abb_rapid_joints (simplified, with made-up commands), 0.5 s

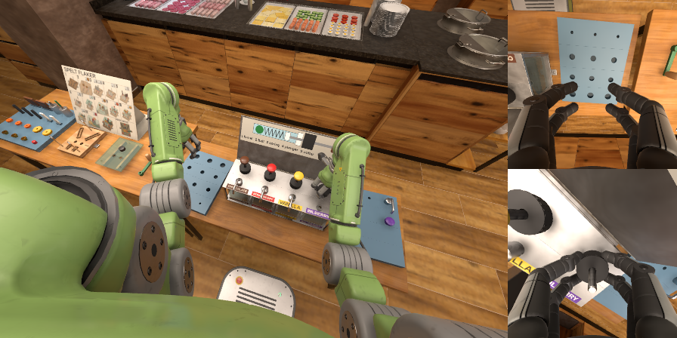R joints -7 6 29 82 109 160 164, 510 -144 160, 0 0 -100, 67 -74 0, 25, tips 19 -20 146, 18 21 146, -18 23 146, -18 -22 146. L joints 28 -4 77 38 124 143 3, 486 415 230, 0 0 -100, 4 100 0, 44, tips 18 30 146, 18 -30 147, -18 -30 147, -18 30 147. Torso joints 784. Base. Camera 101 21 837, 52 16 -84, 28 -96 0
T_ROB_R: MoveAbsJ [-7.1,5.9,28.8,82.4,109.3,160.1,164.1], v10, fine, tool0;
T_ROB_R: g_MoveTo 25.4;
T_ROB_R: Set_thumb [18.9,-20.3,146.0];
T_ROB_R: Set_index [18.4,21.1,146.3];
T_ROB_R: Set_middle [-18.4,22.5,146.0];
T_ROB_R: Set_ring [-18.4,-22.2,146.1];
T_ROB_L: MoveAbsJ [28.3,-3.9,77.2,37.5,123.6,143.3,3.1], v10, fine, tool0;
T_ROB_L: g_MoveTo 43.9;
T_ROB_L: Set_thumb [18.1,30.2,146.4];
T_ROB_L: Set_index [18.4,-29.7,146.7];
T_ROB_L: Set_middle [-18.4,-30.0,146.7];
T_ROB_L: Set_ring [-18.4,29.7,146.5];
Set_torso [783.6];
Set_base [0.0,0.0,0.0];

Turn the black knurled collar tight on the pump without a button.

T_ROB_R: MoveAbsJ [-6.9,5.6,29.8,81.4,110.1,159.4,159.3], v10, fine, tool0;
T_ROB_R: g_MoveTo 37.5;
T_ROB_R: Set_thumb [19.2,-26.7,146.3];
T_ROB_R: Set_index [18.4,27.3,146.7];
T_ROB_R: Set_middle [-18.4,28.9,146.1];
T_ROB_R: Set_ring [-18.4,-28.4,146.5];
T_ROB_L: MoveAbsJ [28.3,-3.9,77.1,37.5,123.6,143.2,3.1], v10, fine, tool0;
T_ROB_L: Set_thumb [18.1,30.3,146.3];
T_ROB_L: Set_index [18.4,-29.8,146.7];
T_ROB_L: Set_middle [-18.4,-30.1,146.7];
T_ROB_L: Set_ring [-18.4,29.8,146.5];
Set_base [0.1,0.0,0.0];
